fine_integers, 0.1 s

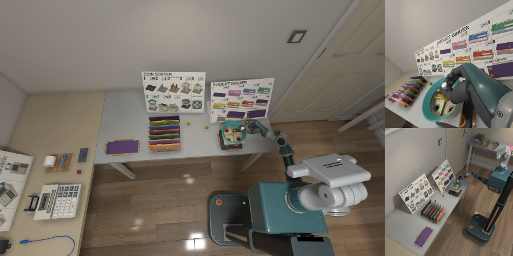R 490 40 167, -4 92 -39, 99 8 9, 13, tips 15 34 124, 23 63 125, 6 61 125, -10 42 58, -22 41 53. Base. Camera -12 359 1151, 45 0 -89, 1 -100 1
48993,3964,16719,-13915,-16037,-10235,1301,1530,3432,12382,2310,6335,12522,639,6133,12490,-1013,4199,5802,-2181,4079,5259,0,0,0

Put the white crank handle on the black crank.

49044,3955,16873,-13915,-16036,-10234,1248,1481,3375,12382,2311,6338,12517,639,6133,12492,-1018,4204,5799,-2110,4074,5204,-8,12,-2
